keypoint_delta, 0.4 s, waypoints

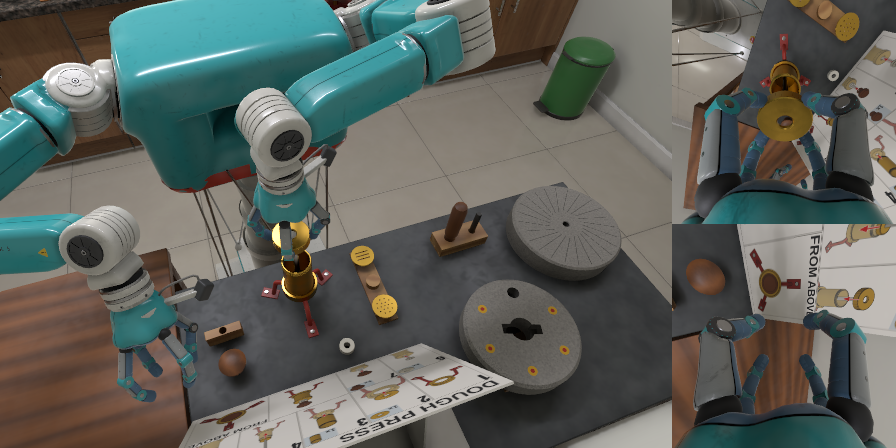R -233 601 180, 25 82 -51, -51 -34 -79, 58, tips 0 -36 123, 36 0 123, 0 36 123, -36 0 123. L -72 538 376, 0 100 1, 100 0 3, 53, tips 0 34 123, 33 0 122, 0 -33 123, -35 0 123. Base. Camera 769, 0 81 59, 100 0 0

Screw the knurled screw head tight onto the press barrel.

R500500500498498496502501504t500500500i500500500m500500500r500500500 L503522501485500500515499501t500484495i477501492m498524491r526501491 B500500500
